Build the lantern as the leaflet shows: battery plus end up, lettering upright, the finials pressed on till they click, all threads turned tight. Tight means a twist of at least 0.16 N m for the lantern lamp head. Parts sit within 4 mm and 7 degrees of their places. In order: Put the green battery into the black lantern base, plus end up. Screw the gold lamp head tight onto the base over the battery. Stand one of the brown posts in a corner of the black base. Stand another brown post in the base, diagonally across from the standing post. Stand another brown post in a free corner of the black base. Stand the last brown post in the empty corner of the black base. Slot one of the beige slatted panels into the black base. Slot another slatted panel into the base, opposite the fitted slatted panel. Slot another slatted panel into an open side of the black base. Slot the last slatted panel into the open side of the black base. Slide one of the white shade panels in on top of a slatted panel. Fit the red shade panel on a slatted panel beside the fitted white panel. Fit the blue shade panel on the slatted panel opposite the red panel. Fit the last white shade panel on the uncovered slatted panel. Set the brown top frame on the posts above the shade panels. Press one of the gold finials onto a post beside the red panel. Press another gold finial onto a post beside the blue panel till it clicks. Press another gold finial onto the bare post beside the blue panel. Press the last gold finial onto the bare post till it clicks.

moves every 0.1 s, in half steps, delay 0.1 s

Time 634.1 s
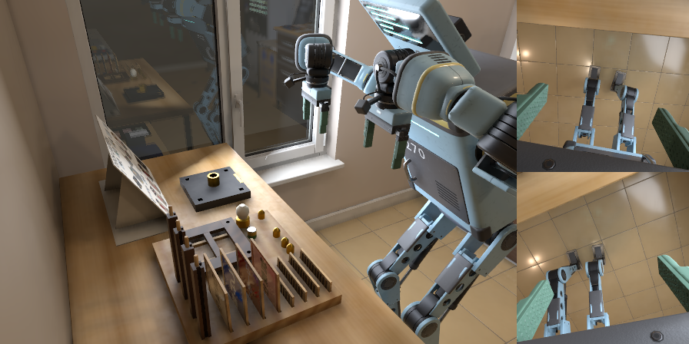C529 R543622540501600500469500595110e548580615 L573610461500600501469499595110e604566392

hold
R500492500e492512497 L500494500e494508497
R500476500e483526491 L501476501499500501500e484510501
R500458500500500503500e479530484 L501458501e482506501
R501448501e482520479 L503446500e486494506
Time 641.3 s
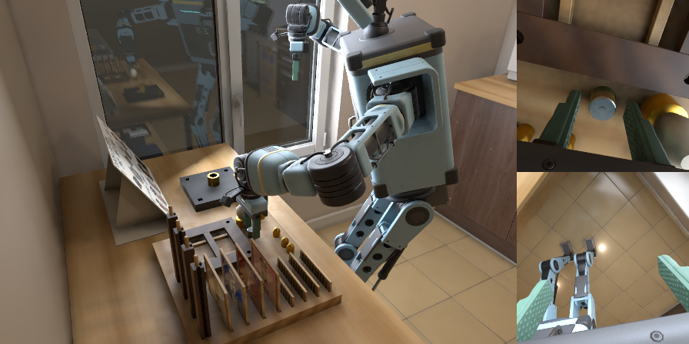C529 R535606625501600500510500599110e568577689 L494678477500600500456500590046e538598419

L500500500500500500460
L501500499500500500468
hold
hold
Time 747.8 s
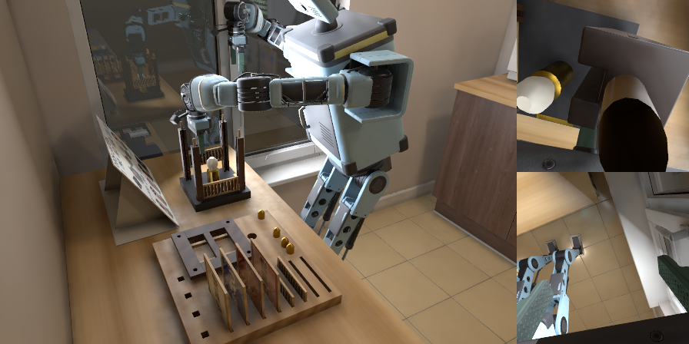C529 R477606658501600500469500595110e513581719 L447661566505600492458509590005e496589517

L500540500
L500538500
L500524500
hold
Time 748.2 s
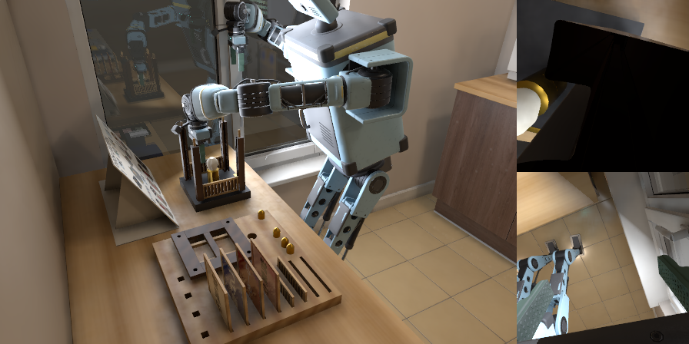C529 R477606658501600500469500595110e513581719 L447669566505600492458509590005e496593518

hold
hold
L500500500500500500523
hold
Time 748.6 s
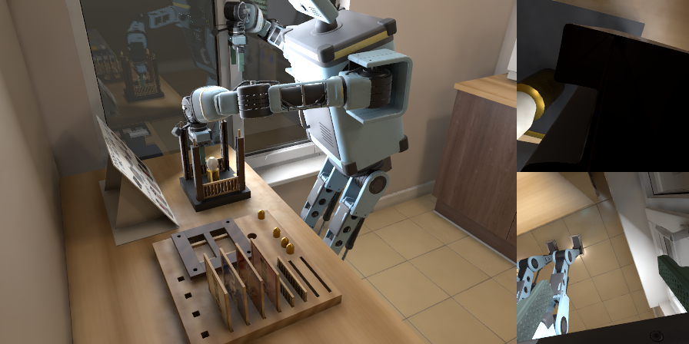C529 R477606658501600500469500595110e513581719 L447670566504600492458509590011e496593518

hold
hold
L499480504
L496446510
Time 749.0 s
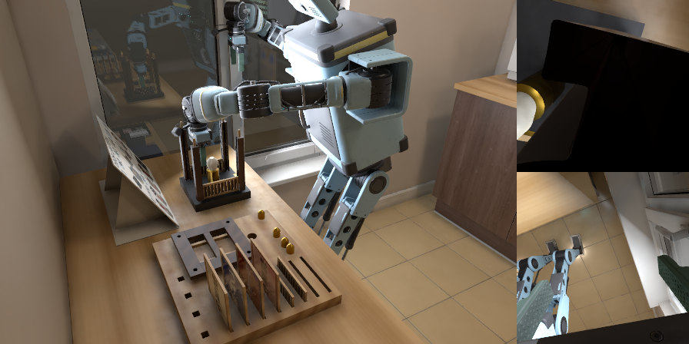C529 R477606658501600500469500595110e513581719 L447669566504600492458509590028e496593518

L496414510
L500398506e499438496
L503392497500502500500e502432487
L506390489500504500500e506436477
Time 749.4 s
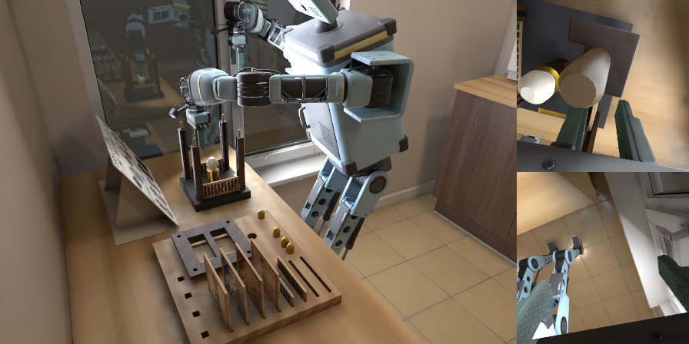C529 R477606658501600500469500595110e513581719 L447647568504600492458509590028e496580516

L522422459501514499500e509452444
L540474418503526497500e518474398
L555514387503536497500e528492372
L561528379503538497500
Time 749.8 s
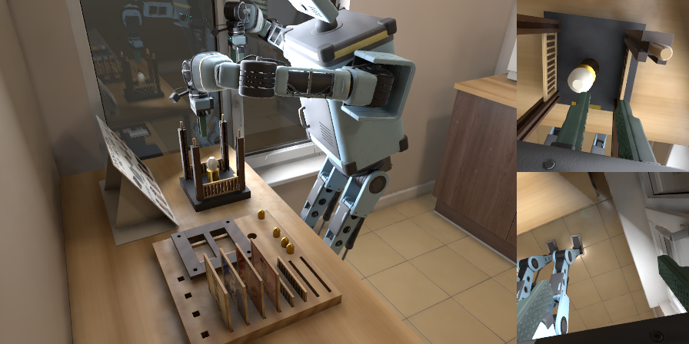C529 R477606659501600500469500595110e513581719 L454639553503600493474507596028e500573497

L563528379503540497500
L563526382503540497500
L562526383503538497500e569508390
L562528380501538496500e579506398
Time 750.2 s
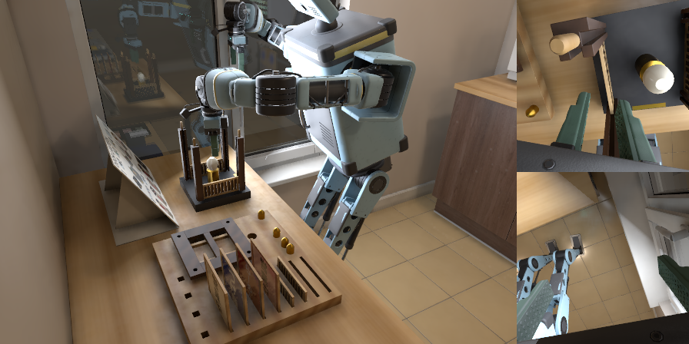C529 R477606658501600500469500595110e513581719 L468644527502600495504505600028e513575471

L561526379501540499500e586510405
L562526380501540499500e594512410
L563526382501538499500e601516420
L561522382501538499500e608514430
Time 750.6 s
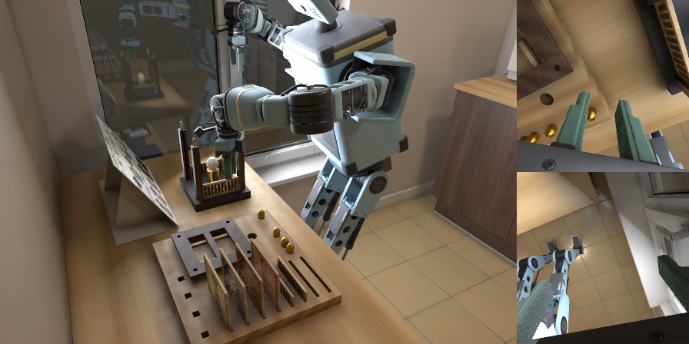C529 R477606658501600500469500595110e513581719 L481650501501600496532504595028e534578451

L561526382501538499500e611514442
L563528382501540496500
L563524382501540499500
L563524382501540499500
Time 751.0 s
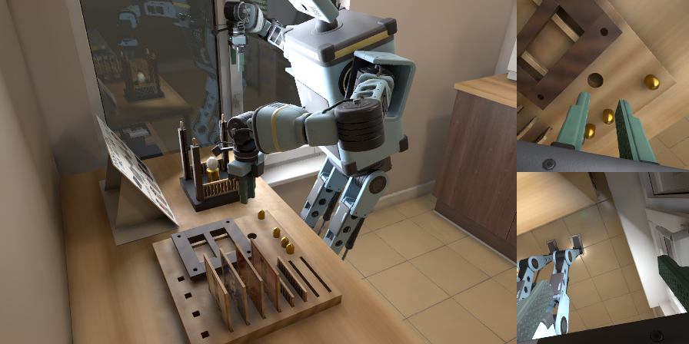C529 R477606658501600500469500595110e513581719 L495655476500600498558502581028e559581440

L562524383500538500500
L562526383500538500500
L562524383501540499500
L561524385501540499500
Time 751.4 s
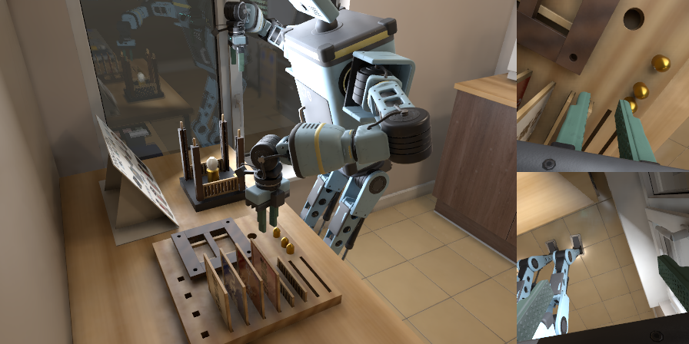C529 R477606658501600500469500595110e513581719 L508660451499600499579501562028e581585437

L552520399500534500500
L540516424500526500500
L526510452500516500500
L510504479500508500500
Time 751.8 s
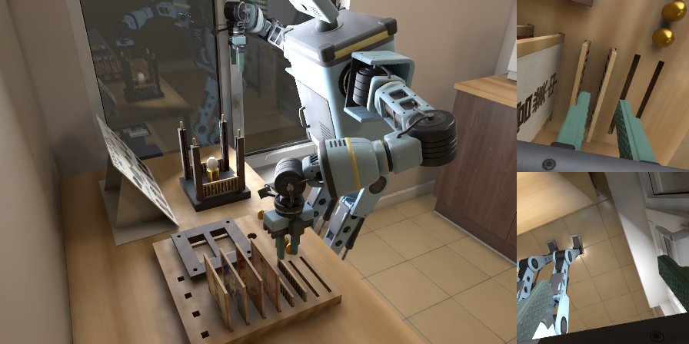C529 R477606658501600500469500595110e513581719 L517664434499600500589501545028e591587438

hold
hold
hold
hold
L500524503496500510500
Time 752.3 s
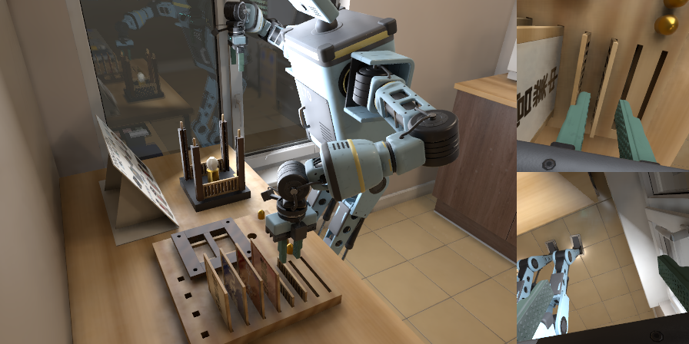C529 R477606658501600500469500595110e513581719 L517664433499600500590501544028e591587438

L500546503493500515500
L500554503494500511500
L497548500497500506500
L497530500
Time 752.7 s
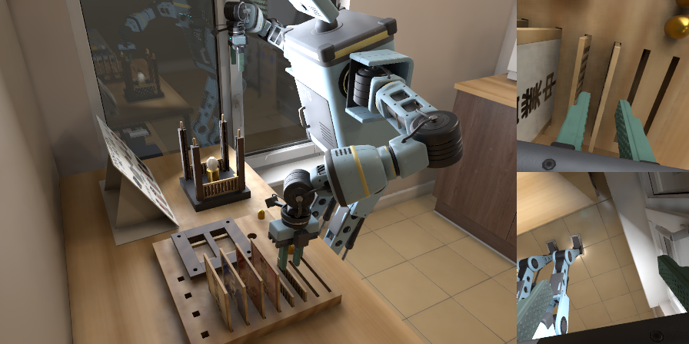C529 R477606658501600500469500595110e513581719 L517673434491600496589510544028e592588438

hold
hold
hold
L500500500500500500472
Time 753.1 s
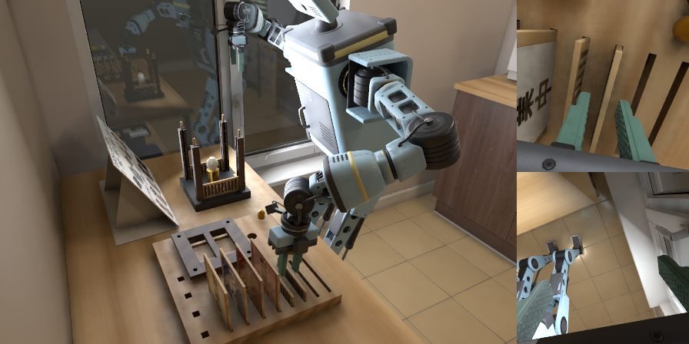C529 R477606658501600500469500595110e513581719 L517675434490599496589511544028e592588438

hold
hold
hold
hold
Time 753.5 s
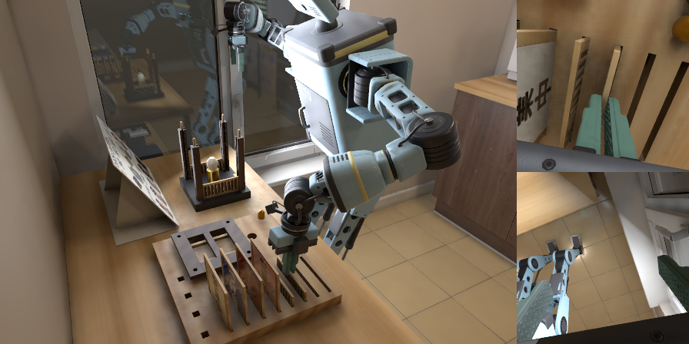C529 R477606658501600500469500595110e513581719 L517675434491599496589510544005e592588438

L499500499
L500492500503500494500
L503474500509500486500
L501468501509500483500
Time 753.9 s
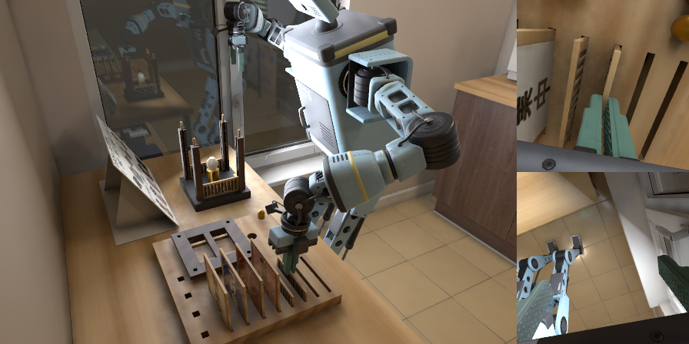C529 R477606658501600500469500595110e513581719 L517674434494600497590507544005e590588438

L501476501
L501470501
L501440501
L490410513
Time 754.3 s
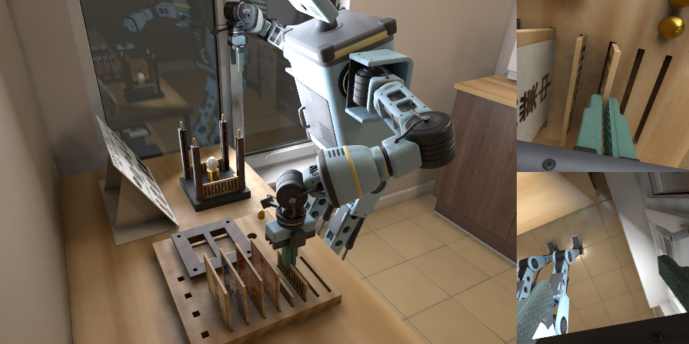C529 R477606658501600500469500595110e513581719 L517668434500600500590500544005e589587438

L471398534e490478496
L449406559
L426420581
L417440593
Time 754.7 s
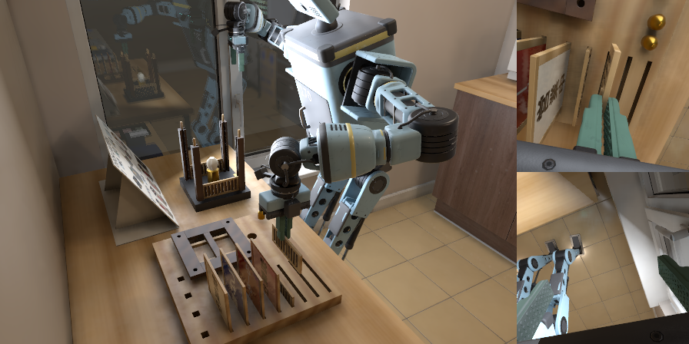C529 R477606658501600500469500595110e513581719 L512649441499600500590501544005e588584438

L417456595
L414456595e399468512
L414456595e397464520
L416456597e396466529
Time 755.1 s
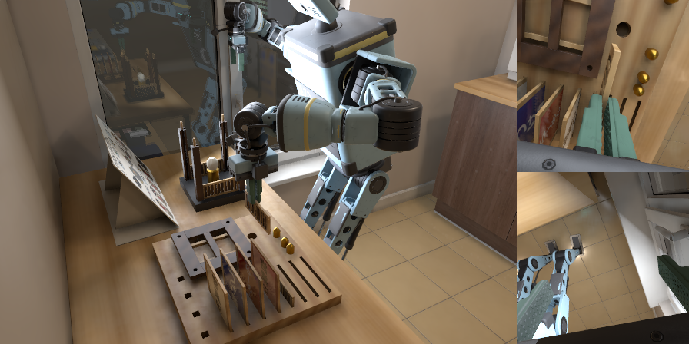C529 R477606658501600500469500595110e513581719 L491636463500600500590500544005e561575440

L417460595e396472537
L416458597501502501500e398468547
L417458595e400470556
L417456595e403472564
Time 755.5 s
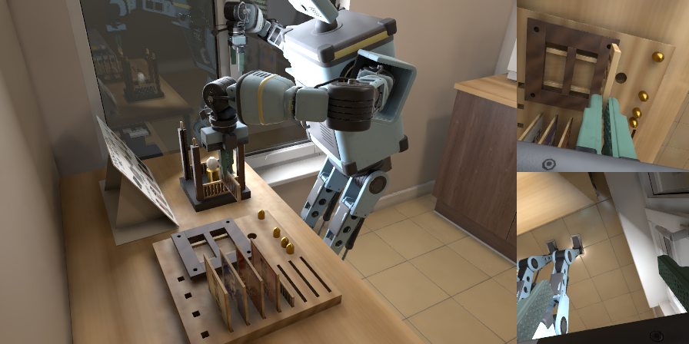C529 R477606658501600500469500595110e513581719 L473627484500600501590499543005e538568450

L417460595e406478573
L414456595e410476583
L417456595e416478591
L418458594e423482598
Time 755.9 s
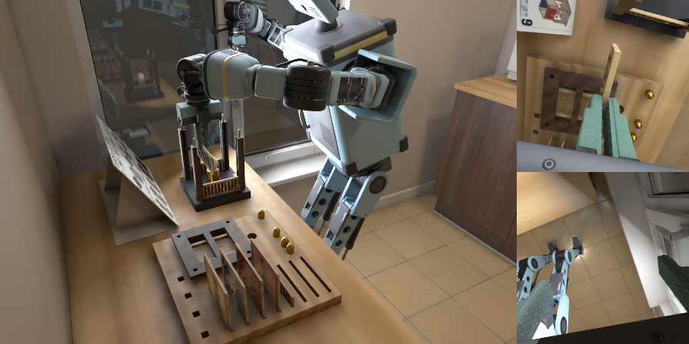C529 R477606658501600500469500595110e513581719 L455618504501600501590499543005e519563468

L420458593e430482608
L430464583
L447472563
L467486538
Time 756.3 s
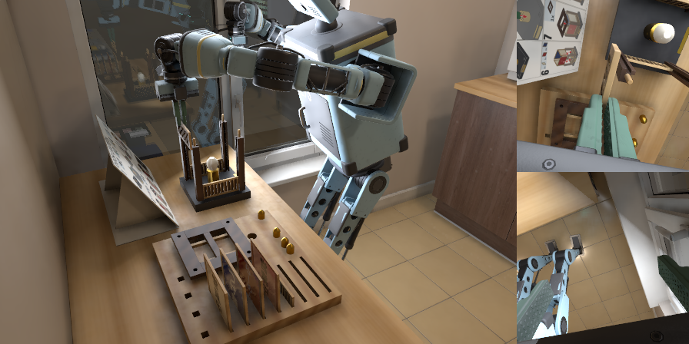C529 R477606659501600500469500595110e513581719 L439610523501600501590499543005e506561489

L486492514501502501500
hold
hold
hold
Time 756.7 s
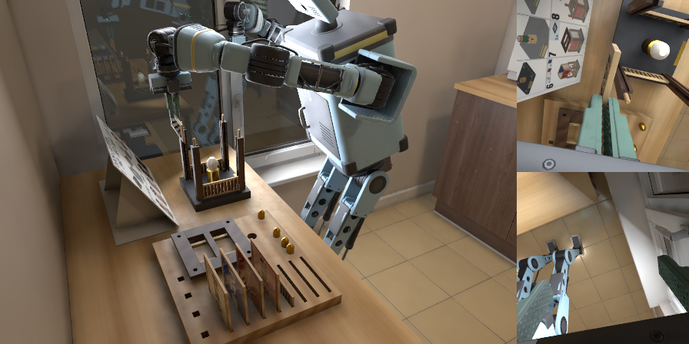C529 R477606658501600500469500595110e513581719 L436608526500600501591499542005e505561492

L504502527
L509504558
L515504581
L515506584e490490541
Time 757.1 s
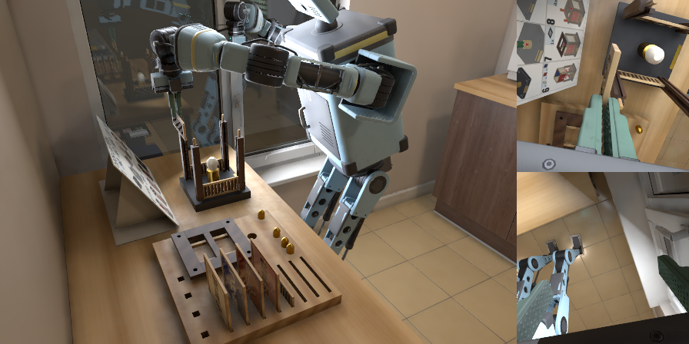C529 R477606658501600500469500595110e513581719 L437609534500600501591499542005e503561496

L511518562e491496531
L507530535500500500500e493512513
L503538514e494520500
L501532504
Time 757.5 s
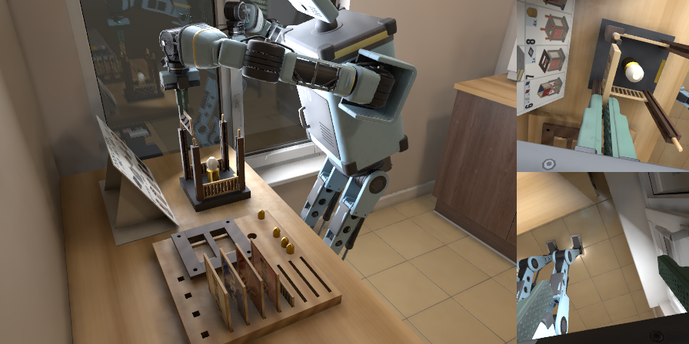C529 R477606659501600500469500595110e513581719 L440614546500600501591499542005e502563500

L500520500
hold
hold
hold
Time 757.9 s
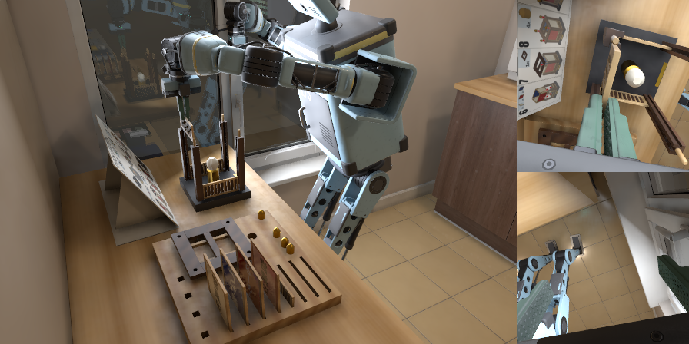C529 R477606658501600500469500595110e513581719 L440617546500600501591499542005e501564500

hold
L499502499
L499506499
L500510500
L500512500
L500512500
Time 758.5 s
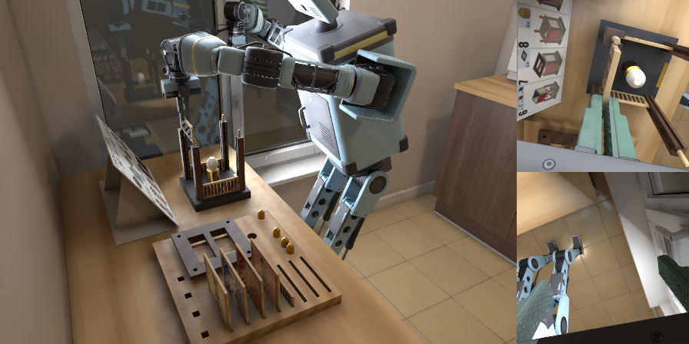C529 R477606658501600500469500595110e513581719 L439619546500600501591499542005e501565500

L500512500
L500508500
L500504500
L500502500
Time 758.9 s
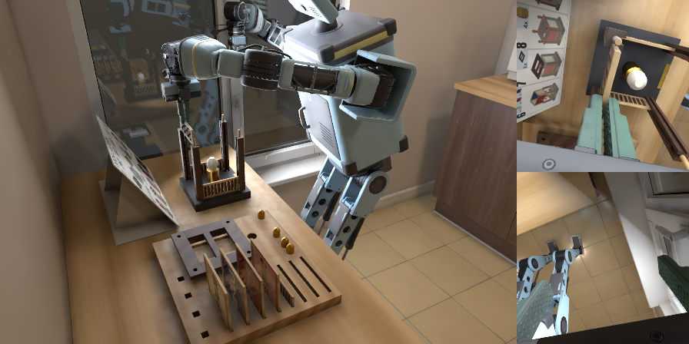C529 R477606658501600500469500595110e513581719 L439621546500600501591499542005e501566499

hold
hold
L500532500
L500566500
L500588500e493540496
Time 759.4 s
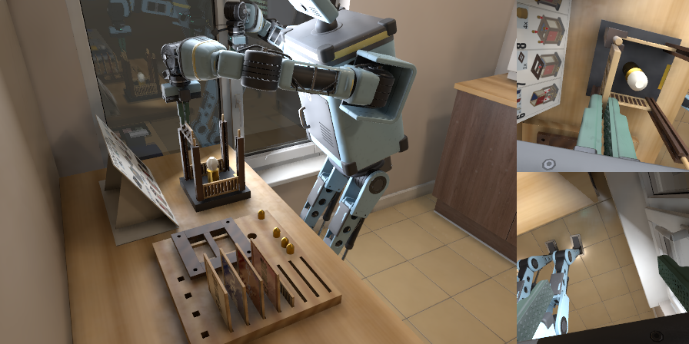C529 R477606658501600500469500595110e513581719 L439623546500600501591499542005e501567499

L497590500499500501500e496538499
L500590500e494542500
L501586501499500504500e496542499
L499572501496500510500
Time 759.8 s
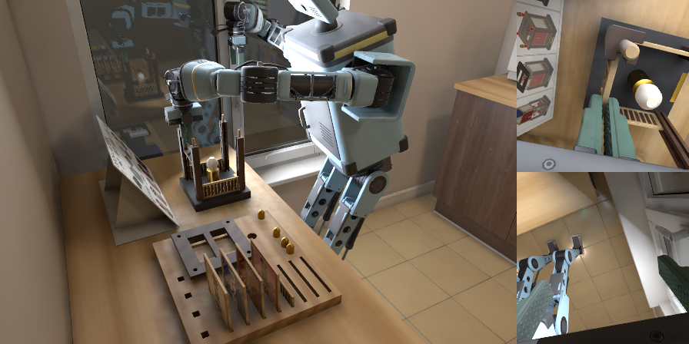C529 R477606658501600500469500595110e513581719 L439645546500600500591500542005e499579499

L497562500496500513500
L500556500496500510500
L499550499496500507500
L499546501
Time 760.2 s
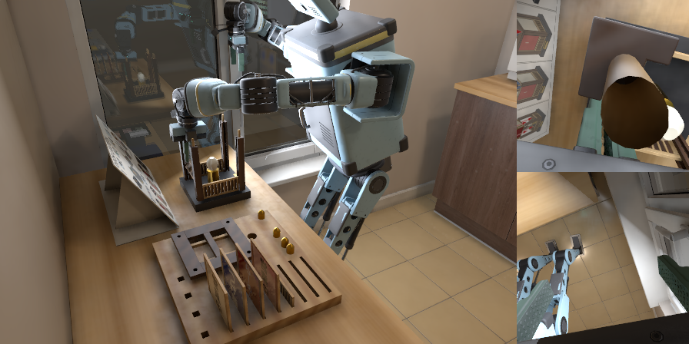C529 R477606658501600500469500595110e513581719 L439658546493600497590508542005e499584499

L497544500500500503500
L499542499e500518506
L499536499e499514507
L497522500
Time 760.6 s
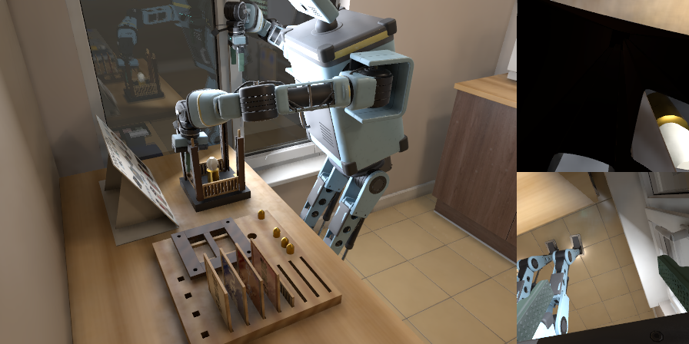C529 R477606658501600500469500595110e513581719 L439667546492600497590509542005e499588499

hold
hold
hold
hold
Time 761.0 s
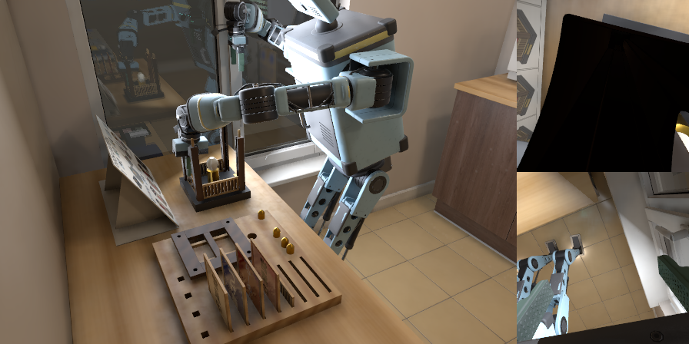C529 R477606658501600500469500595110e513581719 L440670546492600497590509542005e499589500

L497498500499500501523
hold
hold
hold
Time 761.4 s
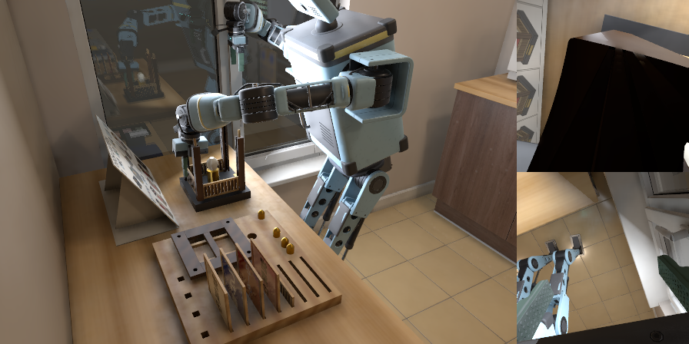C529 R477606658501600500469500595110e513581719 L439670546492600496590509542028e499589500

L504482501
L510452504
L510420504
L506404503e506442486
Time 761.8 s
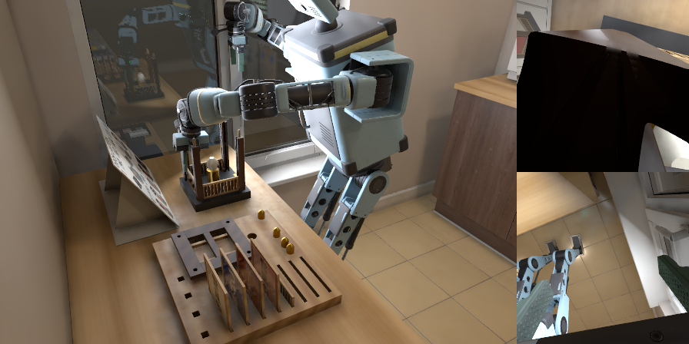C529 R477606658501600500469500595110e513581719 L441660547491600496590510542028e499584498

L513398502e509438483
L527402499500500500500e514438475
L554420492500500503500e523444455
L586444480499500504500e536446434
